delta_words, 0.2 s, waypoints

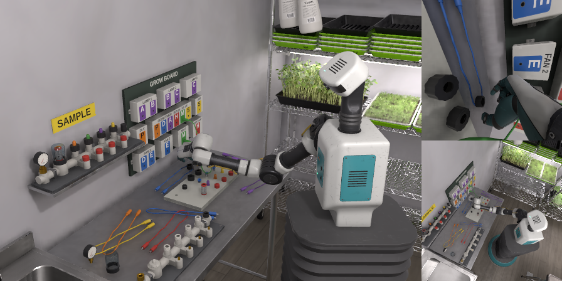R -97 924 1864, 19 74 64, -96 0 28, 29, tips 15 16 124, 15 77 125, 6 44 74, -10 40 66, -22 39 60. Base. Camera 975, 0 40 92, 100 0 0

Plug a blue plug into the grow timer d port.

R left 1 down 19 away 10 tipaway 0 close 1t500500500i500500500m500500500r500500500l501501500 B500500500
